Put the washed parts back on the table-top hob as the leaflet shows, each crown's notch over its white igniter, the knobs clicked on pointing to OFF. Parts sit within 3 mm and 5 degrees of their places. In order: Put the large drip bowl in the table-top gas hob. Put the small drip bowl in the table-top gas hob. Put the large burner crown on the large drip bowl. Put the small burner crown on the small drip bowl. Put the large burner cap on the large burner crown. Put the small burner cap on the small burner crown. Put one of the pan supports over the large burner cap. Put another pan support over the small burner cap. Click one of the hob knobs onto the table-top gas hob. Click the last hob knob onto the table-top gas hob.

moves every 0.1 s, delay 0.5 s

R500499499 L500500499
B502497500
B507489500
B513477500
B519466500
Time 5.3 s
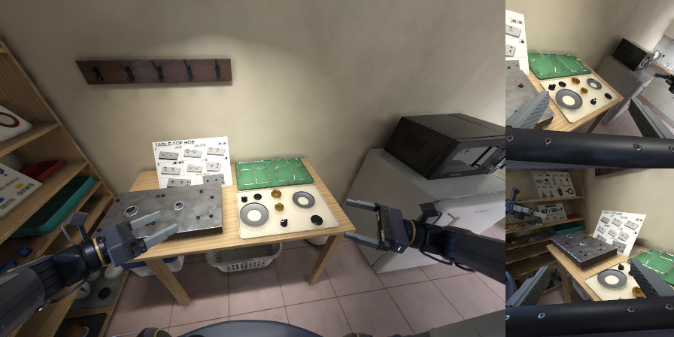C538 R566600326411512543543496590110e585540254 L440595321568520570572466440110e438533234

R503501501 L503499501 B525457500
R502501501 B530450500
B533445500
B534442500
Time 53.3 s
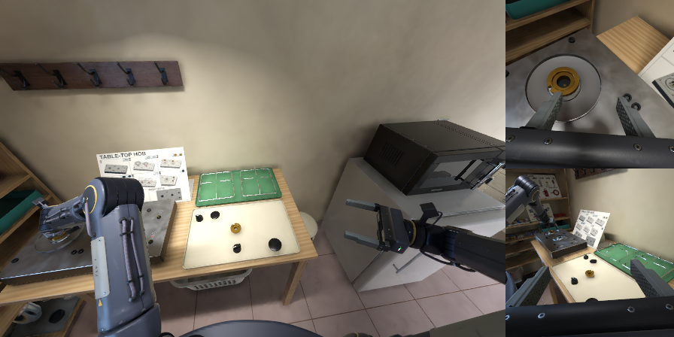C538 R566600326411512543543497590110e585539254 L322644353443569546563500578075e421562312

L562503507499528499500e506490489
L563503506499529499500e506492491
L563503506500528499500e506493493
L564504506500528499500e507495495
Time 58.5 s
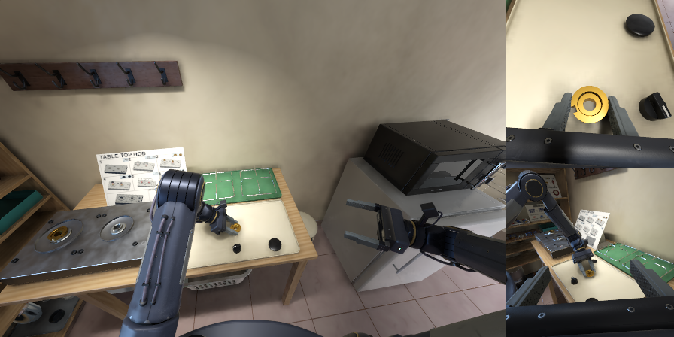C538 R566600326411512543543497590110e585539254 L480673365569573505508500400048e457567320

hold
hold
L499491500
L497483500500498500500
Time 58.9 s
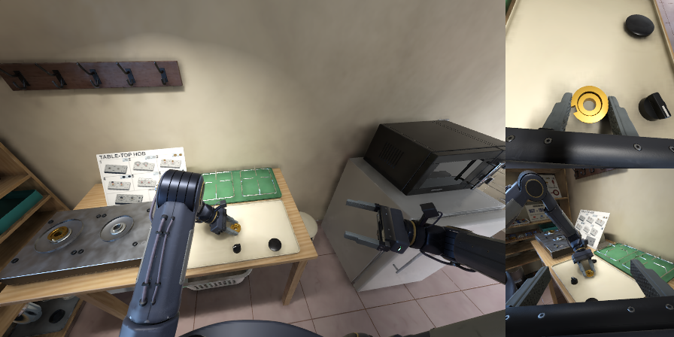C538 R566600326411512543543497590110e585539254 L480673365569572505508500400048e457567320

L487476500501491500500
L474474499500484500500
L461478500500476500500e484477481
L453485501500471500500e483480482
L451490501500469500500e483483483
L449490500500469500500e483485483
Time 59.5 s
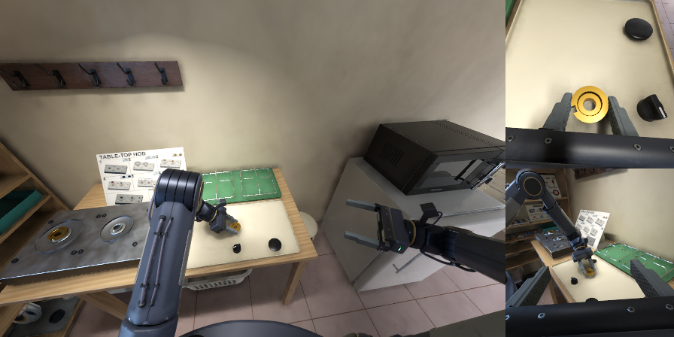C538 R566600326411512543543497590110e585539254 L479669365569572507510500401048e455562317

L448489499500468500500e485485482
L449490499500469500500e488487483
L449490499500469500500e490488484
L447490499500468500500
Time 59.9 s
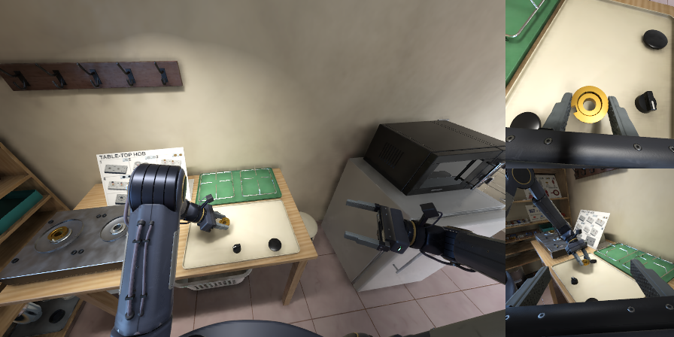C538 R566600326411512543543497590110e585539254 L463661366562572531545500411048e448553309

L448490498500468501500
L448490497500469501500
L447489497500468500500e500493489
L447490496500469500500
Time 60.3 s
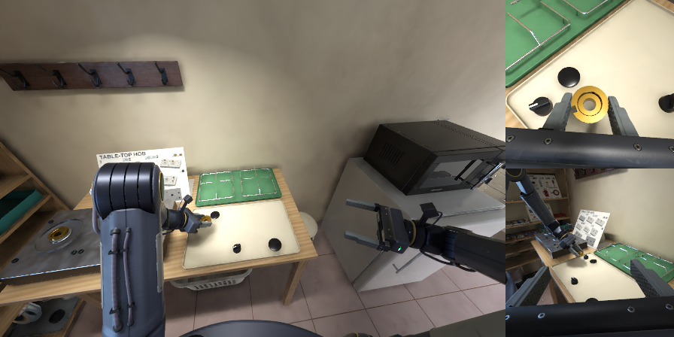C538 R566600326411512543543497590110e585539254 L441657366542572555580500440048e442547302

L447489496500469501500
L448489495500469501500
L447489494500468501500
L447490494501468501500
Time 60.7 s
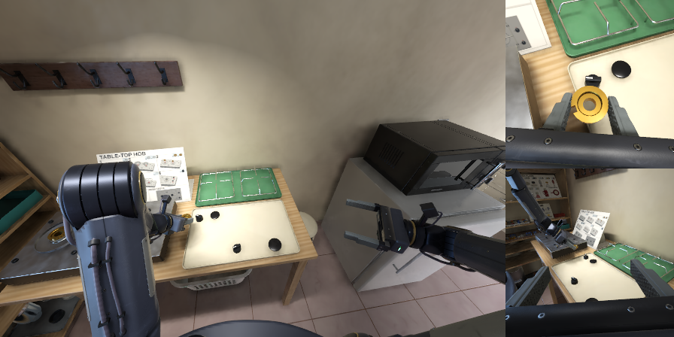C538 R566600326411512543543497590110e585539254 L419653366513572568598500481048e440544296

L447489494501468500500
L448489493500469500500
L448489492500468501500
L449490492500468501500
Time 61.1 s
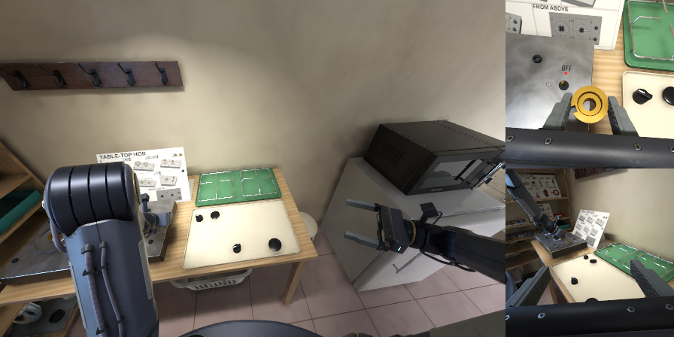C538 R566600326411512543543497590110e585539254 L397649364482573566596500526048e441543295

L451492492500469501500
L453496491500471500500
L464508493500478500500
L476518495500485500500e492521523
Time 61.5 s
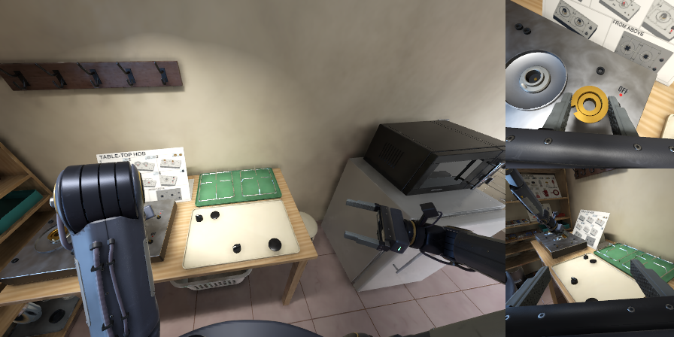C538 R566600326411512543543497590110e585539254 L375645361454573551574499567048e441544298

L489521497500493501500e497518520
L497516498e500512514
L500508499500500500500e502506508
Le501503503
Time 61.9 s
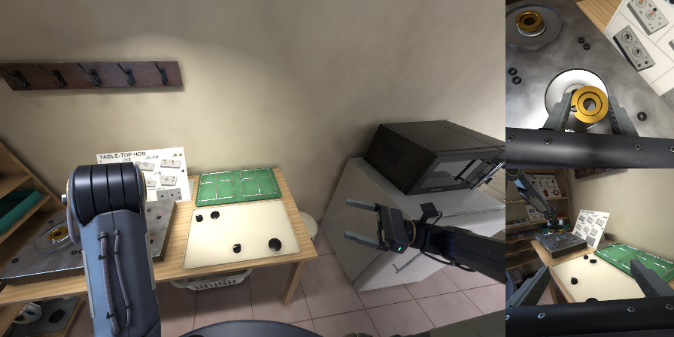C538 R566600326411512543543497590110e585539254 L356643358437573528540499592048e436550304

hold
hold
hold
hold
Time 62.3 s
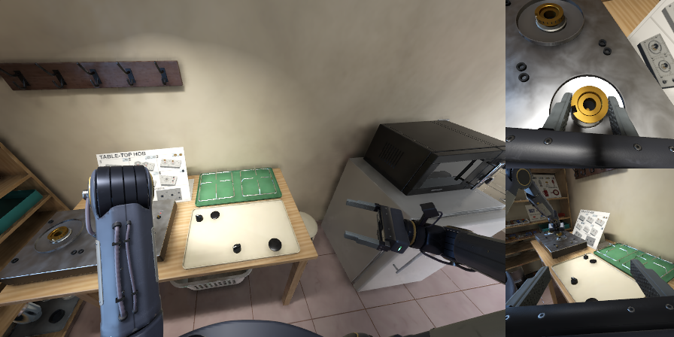C538 R566600326411512543543497590110e585539254 L351651357434572521531500595048e436556310

L501499499
hold
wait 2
L500501500
L500503500500499500500
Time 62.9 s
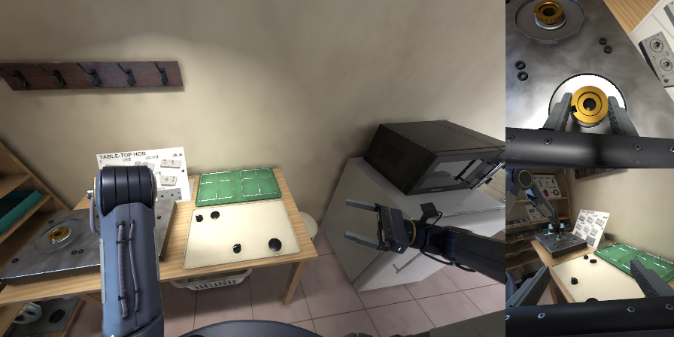C538 R566600326411512543543497590110e585539254 L351651357435573521531500595048e436556310

L499505499
L499505499
L499505499
L500505499
L501505499
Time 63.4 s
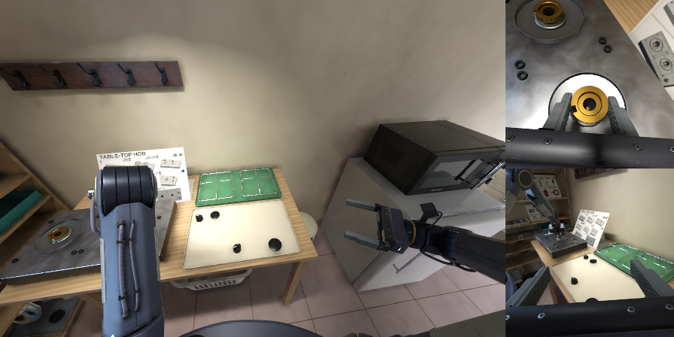C538 R566600326411512543543497590110e585539254 L352652358434573521530500595048e436556311

L500505499
L500504499
L500503499
L501502499
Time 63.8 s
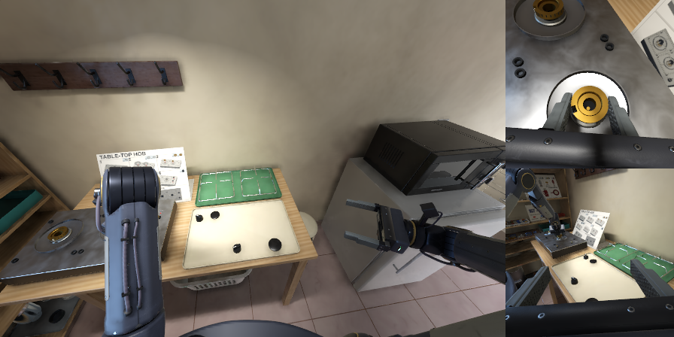C538 R566600326411512543543497590110e585539254 L351654358434573520530500595048e436558312

L501502499500500500500
hold
hold
L500499499500500500500
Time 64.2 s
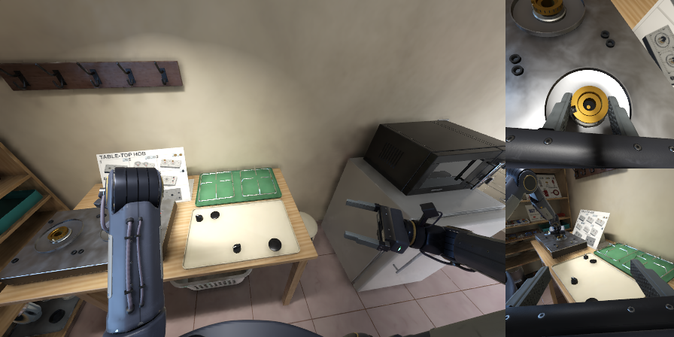C538 R566600326411512543543497590110e585539254 L351656358434572521530500595048e437559314

hold
hold
hold
L500500499500500500516
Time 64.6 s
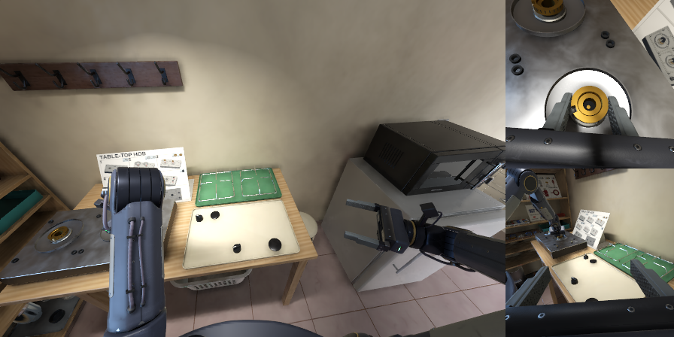C538 R566600326411512543543497590110e585539254 L351656357434572521530500596048e437559314

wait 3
L500497499
L501490499
L507484499500502500500
L521481498500507500500
L537483497500511500500
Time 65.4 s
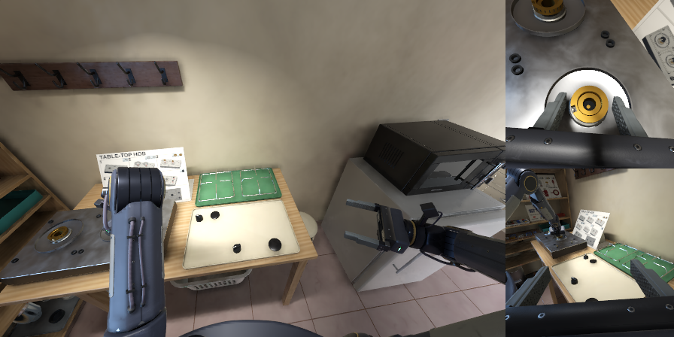C538 R566600326411512543543497590110e585539254 L351656357434572521530500595064e437560314

L548490497500514500500
L554497496500516500503
L557501496500517500500
L556501496500516501500
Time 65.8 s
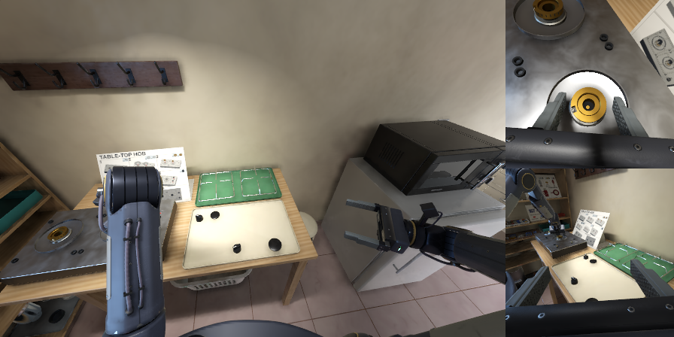C538 R566600326411512543543497590110e585539254 L353652357434572522532500595064e439555310

L557502496500517501500
L556502495500517500504
L556502495500517500500e540501481
L556501495501517500500e537501478
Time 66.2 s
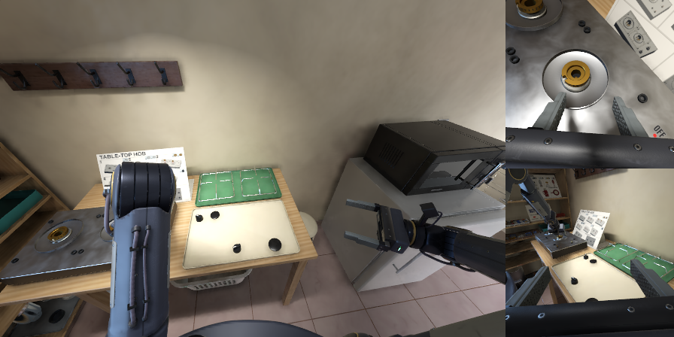C538 R566600326411512543543497590110e585539254 L374648356440572536551500586064e456550305

L557501495501517500500e536502476
L558502495500517500500e534503474
L557502496500517500500e531503472
L556502495500517500503e528503470
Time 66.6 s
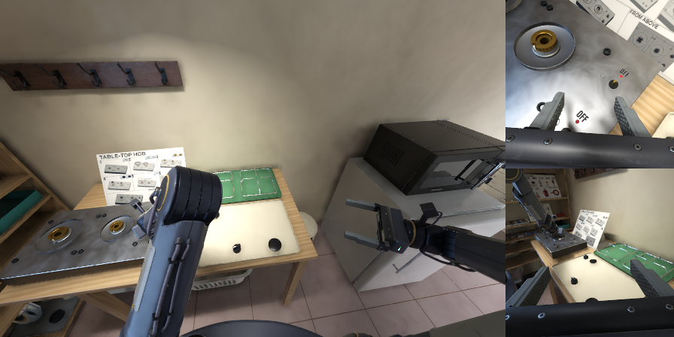C538 R566600326411512543543497590110e585539254 L397649354450572549570500571068e476551299

L556502495500517499500e525503469
L558502495500518499500e523503468
L557501494500517500500e518502467
L557501494501517500504
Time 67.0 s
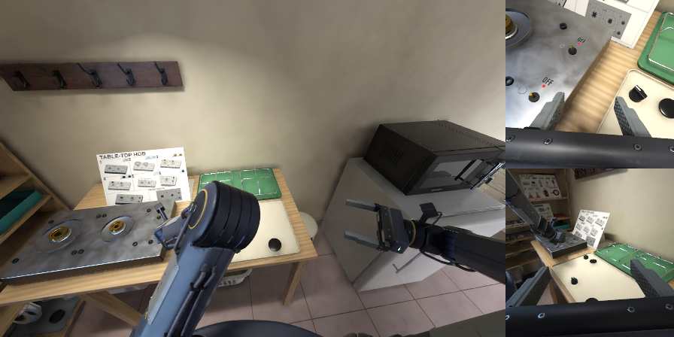C538 R566600326411512543543497590110e585540254 L421650353463571560586500552068e491553287

L557501494501517500500
L557502494500517499500
L558501494500518499500
L556501493500517500500
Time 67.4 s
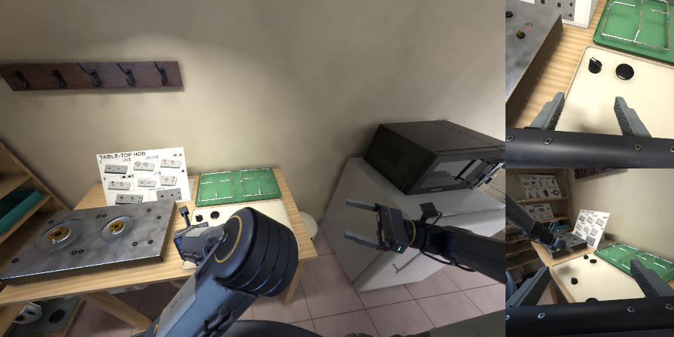C538 R566600326411512543543497590110e585539254 L445650351479571568596500529071e501554274

L557501493500517500500
L557501493500517499503
L557501493501517499500
L557502493501517499500
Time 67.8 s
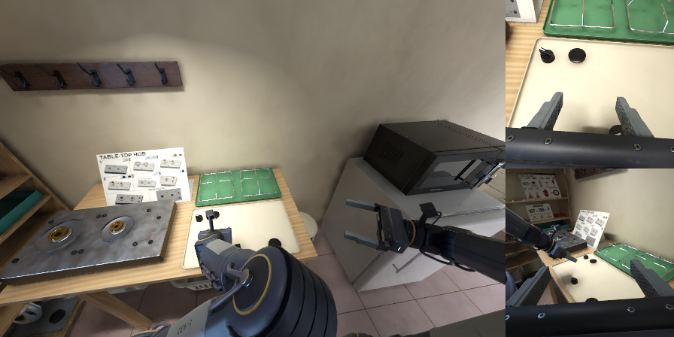C538 R566600326411512543543497590110e585540254 L470651348496570571600500505072e506555261

L554503493500516500500
L549507493500515500500
L537515495500512499500
L524520496500508499500
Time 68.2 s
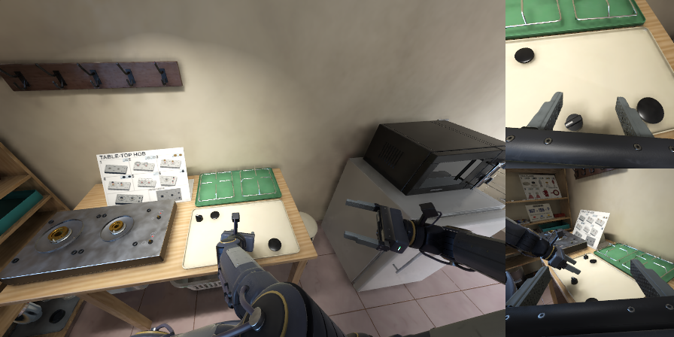C538 R566600326411512543543497590110e585540254 L494652345514570570598500480072e508556252

L510518498
L502512499
L498506499
hold
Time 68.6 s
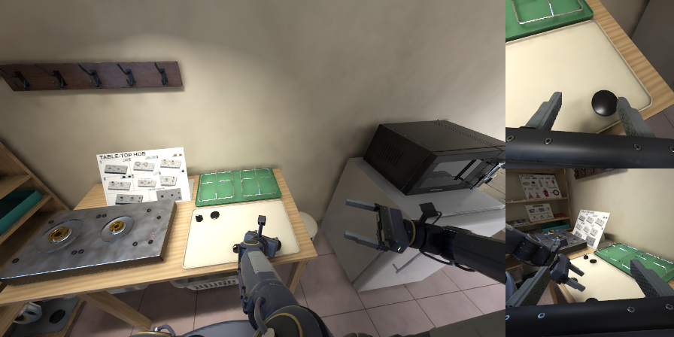C538 R566600326411512543543497590110e585539254 L516654343529570566591500459075e511560249

hold
hold
hold
hold
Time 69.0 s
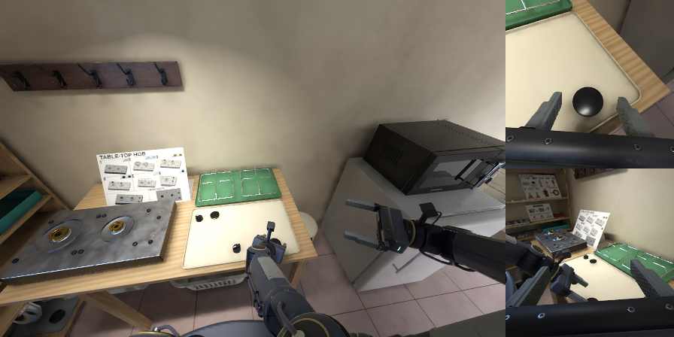C538 R566600326411512543543497590110e585539254 L521661342533569564589500455075e516566250

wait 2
L501505504
L504512509
L506522512
L506526512
L503523508e515529507
L500516502
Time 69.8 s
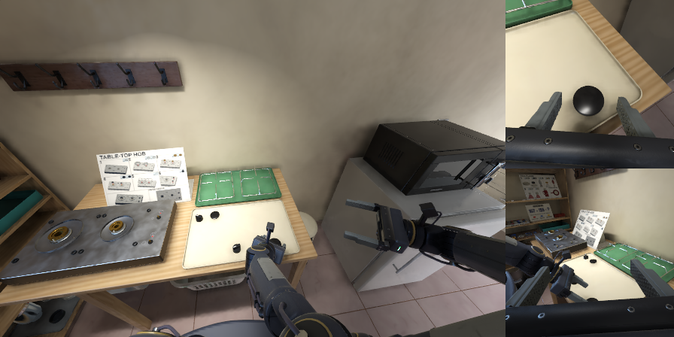C538 R566600326411512543543497590110e585540254 L521662343533569564589500455075e517567251

L499508499
hold
hold
L499499499500500500460
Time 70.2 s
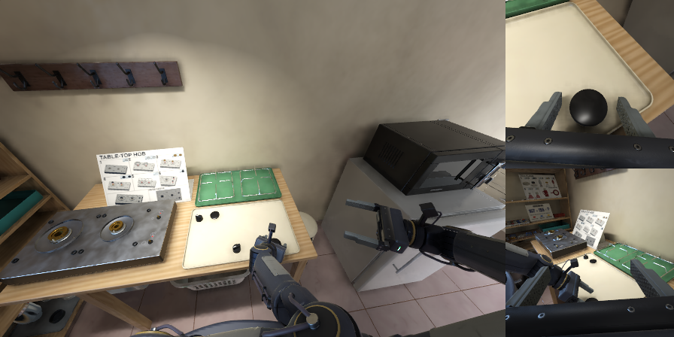C538 R566600326411512543543497590110e585539254 L523671347532570564589500455075e521575255

L499499499500500500460
L499499499500500500460
L499499499500500500460
L499499499500500500490
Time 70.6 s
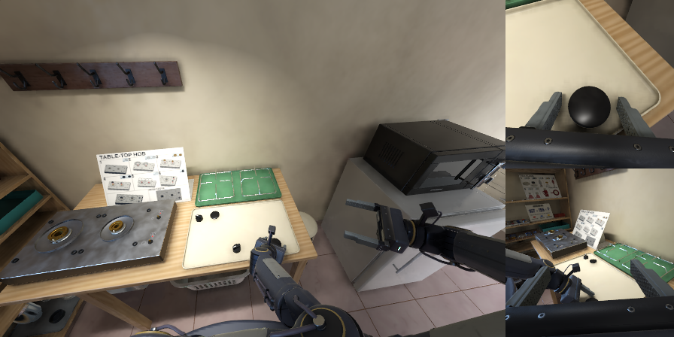C538 R566600326411512543543497590110e585539254 L523674347533569564589500455075e524581255

L499499500500500500490
L499499500501500500490
hold
hold
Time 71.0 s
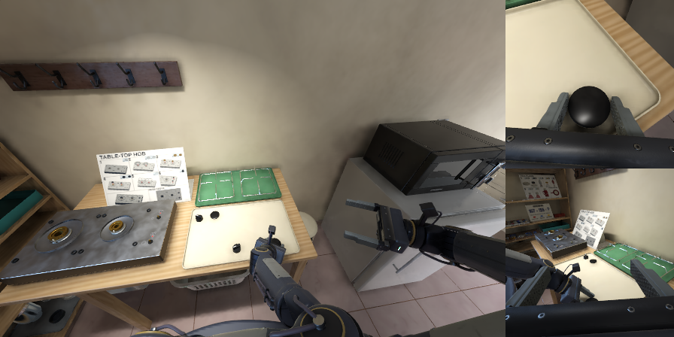C538 R566600326411512543543497590110e585539254 L523674347532570564589500455057e524581255

hold
hold
hold
L500491499
L498481499
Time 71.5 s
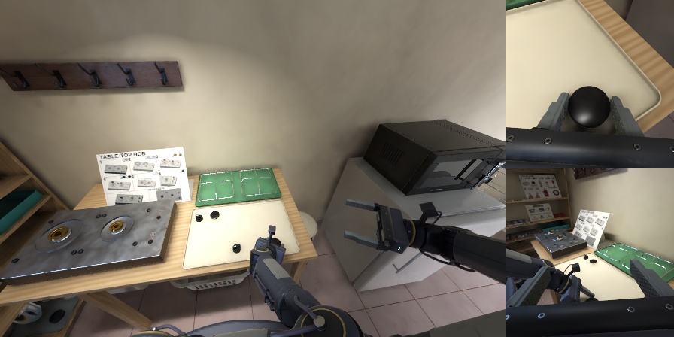C538 R566600326411512543543497590110e585539254 L523674348532569565589500455057e524581255

L489470499500498500500
L477465500500496500500
L463471500500494500500
L450480501500492500500
L442488501500490500500
L440492501500490500500e495495515
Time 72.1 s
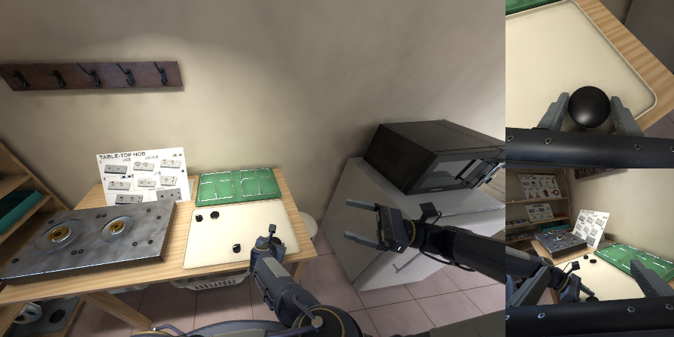C538 R566600326411512543543497590110e585539254 L522669347532569565589500455057e520573255

L442494500500490500500
L442494500500490500500
L441494500500489500500
L442494500500490500500
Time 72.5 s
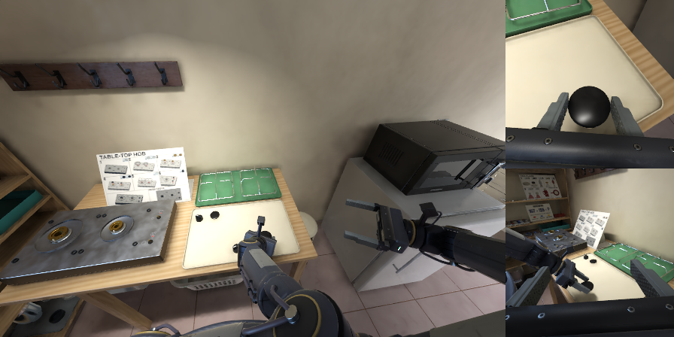C538 R566600326411512543543497590110e585539254 L506658348526569567593500464057e513563258

L441494501501490500500e487497533
L441494501501490500500e484498535
L442494500500490500500e479496535
L441494499500490500500
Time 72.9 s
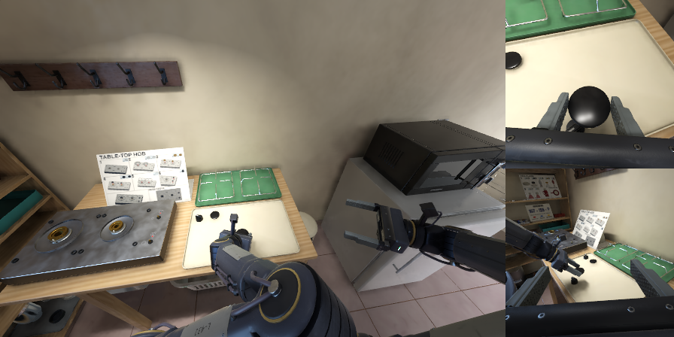C538 R566600326411512543543497590110e585539254 L482656349516570570597500478057e510561267

L442494499500490500500
L441494500500489500500
L441494500500489500500e467497531
L440494500500490500500e466499530
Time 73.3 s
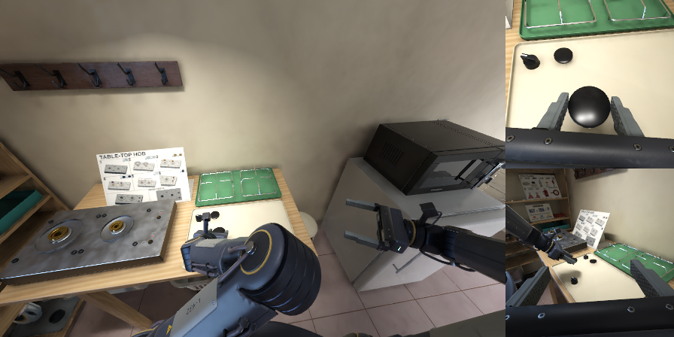C538 R566600326411512543543497590110e585539254 L457654349506569572600500492057e502559282

L442494499500490500500
L441493499500490500500
L441493499501490501500
L441494499500490501500e464503519
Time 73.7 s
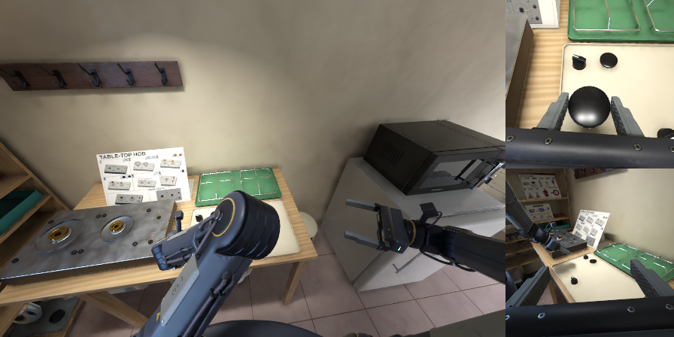C538 R566600326411512543543497590110e585539254 L433652350495570572600500507057e489556296

L442494499500490500500e466504517
L442494500500489500500e465504514
L443494499501490500500e465505512
L441494499500490500500e465507512
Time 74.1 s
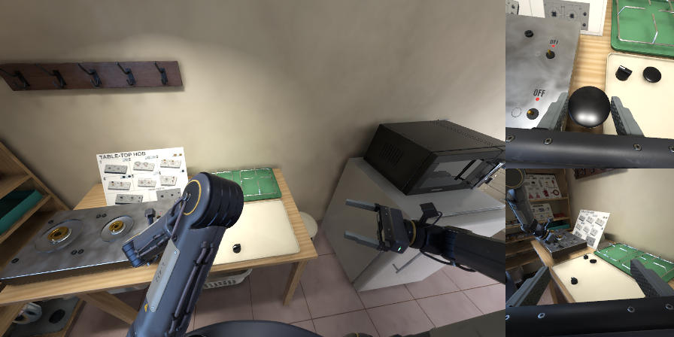C538 R566600326411512543543497590110e585539254 L409649350485570570598499521057e473555306

L441493499500490500500e466508510
L443493499500490501500e468508509
L443494498500489501500e468510509
L443494498500489500500e468512508
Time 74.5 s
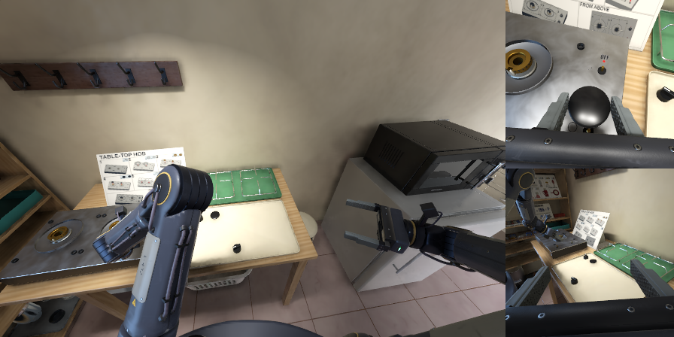C538 R566600326411512543543497590110e585539254 L388647350476570568594500533057e462556311

L443494499501490500500e468515507
L444493499501490501500e468516506
L443493499500490501500e467518506
L443493499500490500500e467520505
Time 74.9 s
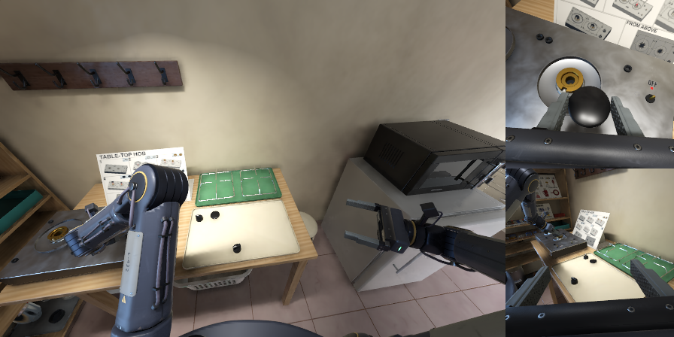C538 R566600326411512543543497590110e585539254 L360645350465570563588500548057e443561316

L443494498500490500500e466523504
L444494498501490501500e466525502
L444496499501490501500e465528501
L448500499500491500500e466530499
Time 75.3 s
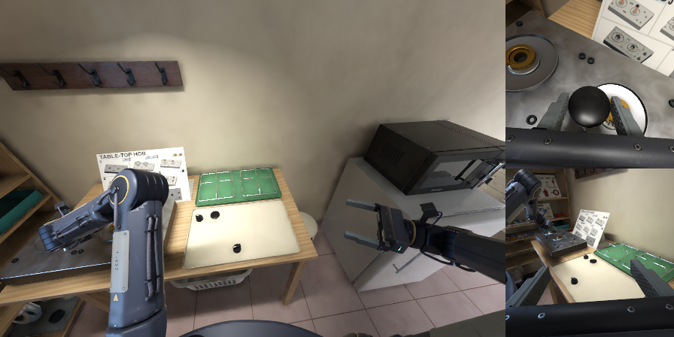C538 R566599326411512543543497590110e585539254 L336642350456569557579500561057e430567319

L460511499500493500500
L474520499501495501500
L488520500501497501500
L497515500
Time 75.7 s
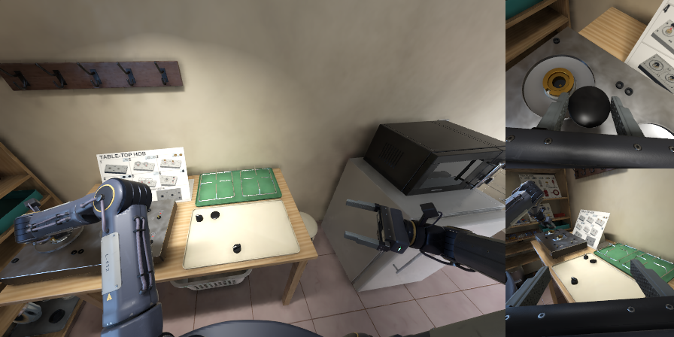C538 R566600326411512543543497590110e585539254 L312640350449570550570500571057e415577320

L501509500
hold
L501499499
hold
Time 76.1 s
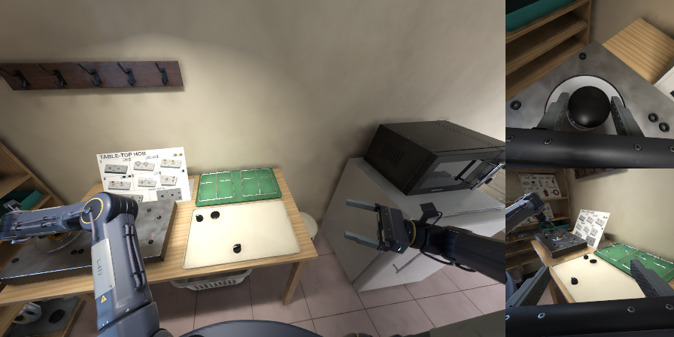C538 R566600326411512543543497590110e586539254 L297646350444570545563500578057e406587319

hold
hold
L501498499
L502498499
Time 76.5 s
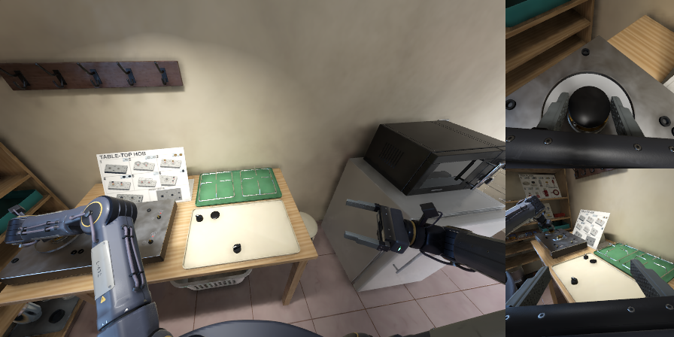C538 R566600326411512543543497590110e586539254 L297649350444569545563500578057e405588320

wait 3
L500500499
L500502499
L501504499
L501504499
L501504499
L501504499500500500516
